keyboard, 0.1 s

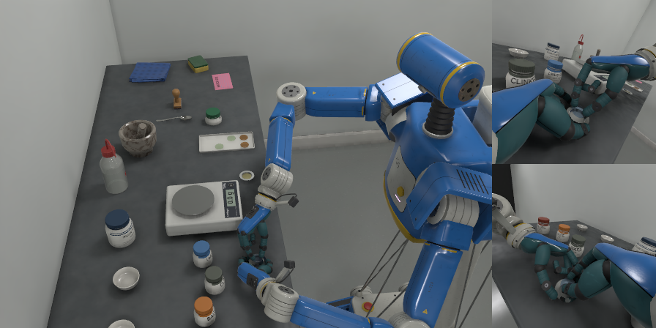R -9 1144 964, 11 88 -47, -90 -11 -42, 6, tips 15 29 125, 17 56 126, 6 44 66. L -3 1168 959, 22 50 84, 96 2 -26, 27, tips 19 -20 124, 17 -79 125, 6 -45 63. Base. Camera 1176, -2 64 77, 100 3 0

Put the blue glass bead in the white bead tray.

R> a1 r12 w2 x6 L> z2 thumb 0 1 0 index 0 -3 0
